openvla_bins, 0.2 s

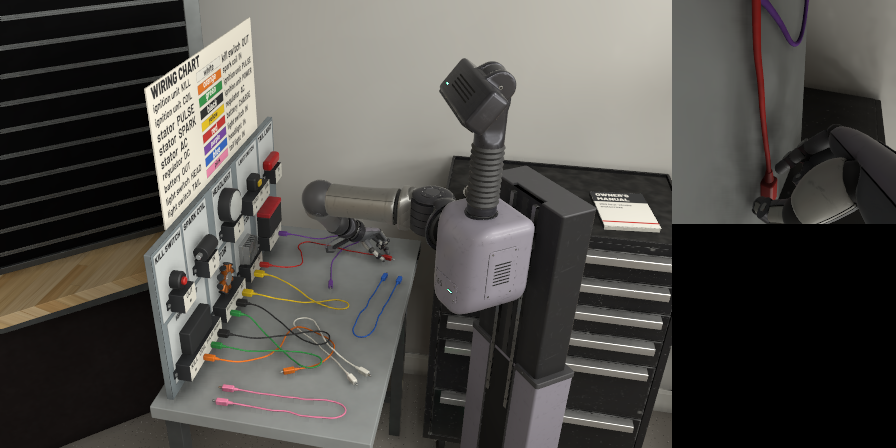R 145 93 2098, 64 76 10, 40 -45 80, 17, tips 13 19 104, 13 60 105, 5 37 62, -8 34 56. Base. Camera 1122, -1 -87 -49

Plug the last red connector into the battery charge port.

128 128 128 128 128 128 27 128 130 128 128 126 128 128 128 128 128 128 128 128 128 128
